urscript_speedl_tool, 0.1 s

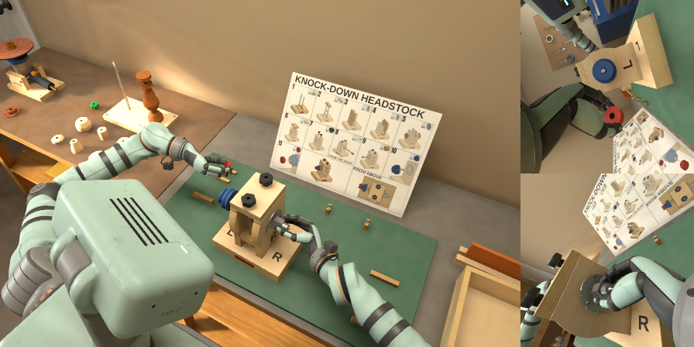R 26 761 535, -92 -6 39, 35 34 88, 21, tips 13 22 104, 20 55 105, 6 56 105. L -115 751 719, 87 42 28, -39 22 89, 25, tips 13 -19 104, 20 -57 106, 5 -56 105. Base. Camera 908, -2 74 68, 100 3 0

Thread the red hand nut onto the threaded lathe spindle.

speedl(in_tool([0.000, 0.000, 0.000, 0.00, 0.00, 0.00]), a=5) # right
rq_move(238) # right
set_thumb([0.000, 0.000, 0.000]) # right
set_index([0.000, 0.000, 0.000]) # right
set_middle([0.000, 0.000, 0.000]) # right
speedl(in_tool([0.027, -0.050, -0.082, 0.78, -0.51, 0.77]), a=5) # left
rq_move(222) # left
set_thumb([0.000, 0.000, 0.000]) # left
set_index([0.000, 0.000, 0.000]) # left
set_middle([0.000, 0.000, 0.000]) # left
set_base([0.000, 0.000, 0.00])
